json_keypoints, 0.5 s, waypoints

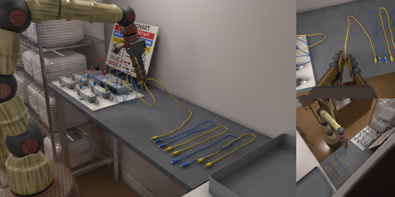R 550 0 203, 28 -5 -96, -13 -99 1, 11. Camera -170 -1027 635, 54 75 -39, 81 -59 0
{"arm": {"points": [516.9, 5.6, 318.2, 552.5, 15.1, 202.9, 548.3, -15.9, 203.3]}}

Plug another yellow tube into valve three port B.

{"arm": {"points": [541.5, 130.0, 331.8, 595.9, 134.9, 224.1, 591.9, 108.5, 224.2]}}
